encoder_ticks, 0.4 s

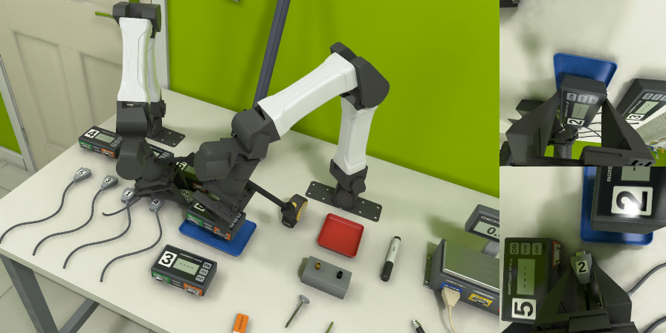R joints 28 6 135 31 63 106, 263 -63 14, -10 46 -88, 97 23 1, 30. L joints 39 10 107 53 76 -53, 313 87 59, -1 -29 -96, 100 -6 1, 71. Camera 891 308 751, -72 -25 -65, -40 91 10
2362,2115,3581,2406,2761,3253,30,2492,2162,3264,2647,2917,1445,71

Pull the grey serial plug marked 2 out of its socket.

2361,2117,3581,2404,2757,3254,20,2491,2178,3300,2616,2917,1453,64
